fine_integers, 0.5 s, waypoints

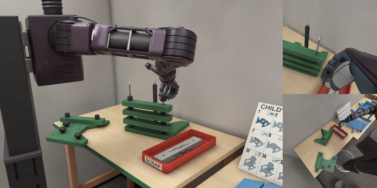R 464 -40 1006, -14 37 -92, 93 37 1, 21, tips 13 22 104, 18 55 106, 3 55 105, -10 49 103, -23 50 92. Base. Camera -93 -900 1290, 45 86 -26, 88 -47 -4
46357,-4026,100554,-15638,-23084,-3365,2056,1283,2190,10385,1803,5483,10555,276,5529,10518,-1048,4907,10256,-2259,5011,9178,0,0,0

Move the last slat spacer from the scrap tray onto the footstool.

51692,4103,108701,-14422,-23925,-3160,589,1284,2891,10285,1729,5063,10460,354,5156,10427,-1050,4967,10256,-2266,5005,9180,1,16,0
